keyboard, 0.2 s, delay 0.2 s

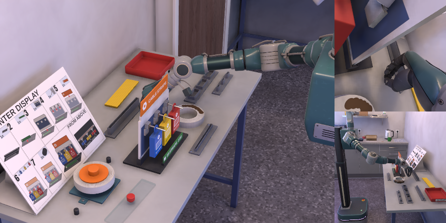R -61 1077 1632, -14 97 20, -93 -6 -35, 7, tips 15 35 124, 24 55 125, 6 59 125, -10 43 56, -22 42 51. Base. Camera 1893, 0 55 84, 100 0 0

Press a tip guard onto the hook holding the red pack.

> d20 r17 s2 k2 e7 j2 x7
